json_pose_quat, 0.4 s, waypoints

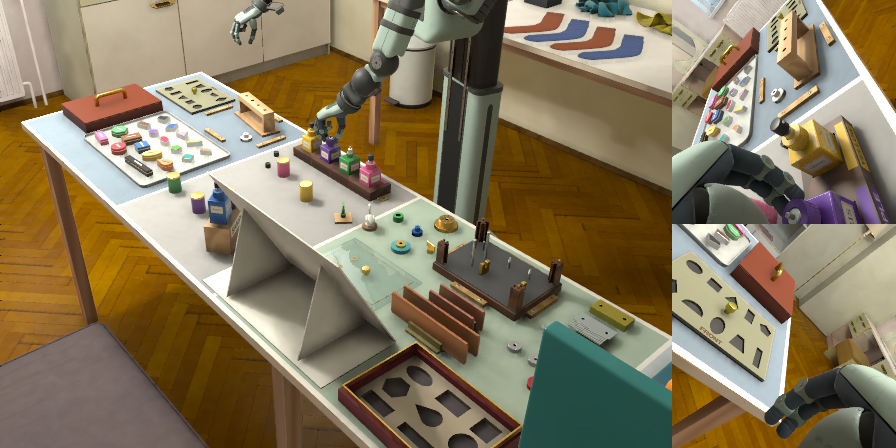R 472 -486 116, 9 -2 -100, 99 -8 9, 24, tips 12 21 105, 20 57 106, 5 58 106, -8 34 55. L 480 224 87, 1 0 -100, -66 75 -1, 17, tips 12 -25 104, 20 -54 105, 6 -54 105, -8 -36 47. Base. Camera 1173 1754 942, -35 -75 -56, -91 42 0
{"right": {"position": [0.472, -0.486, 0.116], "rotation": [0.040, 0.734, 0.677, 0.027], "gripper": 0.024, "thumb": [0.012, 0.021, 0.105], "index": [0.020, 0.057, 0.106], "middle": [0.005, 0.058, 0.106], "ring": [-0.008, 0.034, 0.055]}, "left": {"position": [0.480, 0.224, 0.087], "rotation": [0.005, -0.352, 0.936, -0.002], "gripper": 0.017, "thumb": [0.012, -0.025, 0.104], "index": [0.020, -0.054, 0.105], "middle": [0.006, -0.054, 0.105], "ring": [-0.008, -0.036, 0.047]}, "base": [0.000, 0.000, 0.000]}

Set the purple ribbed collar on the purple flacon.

{"right": {"position": [0.473, -0.486, 0.116], "gripper": 0.025, "middle": [0.005, 0.059, 0.106]}, "left": {"position": [0.482, 0.224, 0.086], "rotation": [0.003, 0.058, 0.998, -0.001], "gripper": 0.002, "thumb": [0.014, -0.040, 0.100], "index": [0.019, -0.047, 0.103], "middle": [0.005, -0.045, 0.101]}}
